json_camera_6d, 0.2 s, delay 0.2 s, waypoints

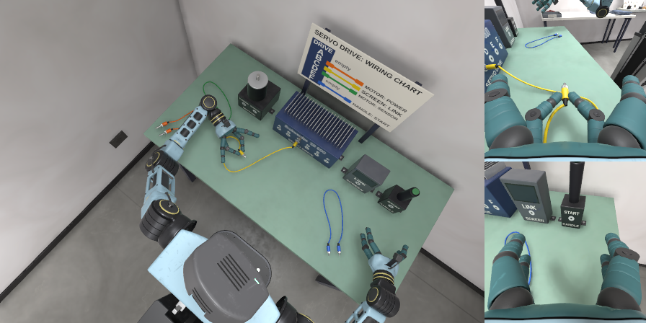R 489 280 1004, 37 -56 74, 90 41 -14, 112, tips 19 -66 131, 19 66 131, -19 66 131, -19 -66 131. L -7 -47 1168, 59 81 6, -78 59 -19, 112, tips 19 86 120, 19 -86 120, -19 -12 133, -19 12 133. Base. Camera 1187, 0 -31 -95
{"right": {"position": [0.489, 0.280, 1.004], "rotation": [0.229, -0.717, -0.659, 0.899, 0.415, -0.139], "gripper": 0.112, "thumb": [0.019, -0.066, 0.131], "index": [0.019, 0.066, 0.131], "middle": [-0.019, 0.066, 0.131], "ring": [-0.019, -0.066, 0.131]}, "left": {"position": [-0.007, -0.047, 1.168], "rotation": [0.192, -0.064, -0.979, -0.785, 0.589, -0.193], "gripper": 0.112, "thumb": [0.019, 0.086, 0.120], "index": [0.019, -0.086, 0.120], "middle": [-0.019, -0.012, 0.133], "ring": [-0.019, 0.012, 0.133]}, "base": [0.000, 0.000, 0.000]}

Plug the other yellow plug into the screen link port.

{"right": {"position": [0.489, 0.280, 1.004], "rotation": [0.229, -0.717, -0.658, 0.899, 0.415, -0.138], "gripper": 0.112, "thumb": [0.019, -0.066, 0.131], "index": [0.019, 0.066, 0.131], "middle": [-0.019, 0.066, 0.131], "ring": [-0.019, -0.066, 0.131]}, "left": {"position": [-0.007, -0.046, 1.168], "rotation": [0.193, -0.063, -0.979, -0.785, 0.589, -0.193], "gripper": 0.112, "thumb": [0.019, 0.085, 0.120], "index": [0.019, -0.086, 0.120], "middle": [-0.019, 0.004, 0.126], "ring": [-0.019, -0.004, 0.127]}, "base": [0.001, -0.050, 0.000]}
